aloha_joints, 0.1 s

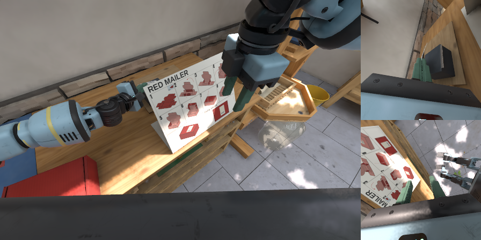R joints 129 36 -81 115 -71 100 -23, 402 -133 330, 0 0 -100, -97 -25 0, 44. L joints 87 45 -87 103 -17 -35 20, 650 143 169, 90 -39 -20, -30 -20 -93, 0. Torso joints 436. Base. Head -1 53. Camera 172 -2 558, 59 -1 -80, -3 -100 0
[1.525, 0.789, -1.520, 1.793, -0.294, -0.611, 0.351, 0.00, 2.249, 0.635, -1.419, 2.010, -1.237, 1.753, -0.402, 0.40, 0.436, 0.000, 0.000, 0.000, -0.026, 0.933]

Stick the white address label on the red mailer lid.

[1.604, 0.944, -1.543, 1.913, -0.089, -0.553, 0.328, 0.00, 2.250, 0.635, -1.419, 2.010, -1.237, 1.754, -0.402, 0.40, 0.436, 0.000, 0.000, 0.000, -0.023, 0.933]
